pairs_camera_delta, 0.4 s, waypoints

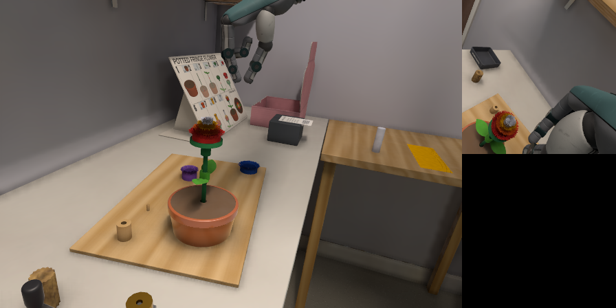R 19 -128 487, -8 93 37, -100 -8 -1, 0, tips 15 37 124, 17 55 125, 6 44 68. Camera 1130, 7 -93 -37

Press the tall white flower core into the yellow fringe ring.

position x=+44 y=-21 z=+19 rotation rx=-0.1 ry=+3.7 rz=+1.2 grip=+17 thumb thumb_x=+0 thumb_y=-12 thumb_z=+0 index index_x=-2 index_y=+15 index_z=+0 middle middle_x=+0 middle_y=+0 middle_z=+5
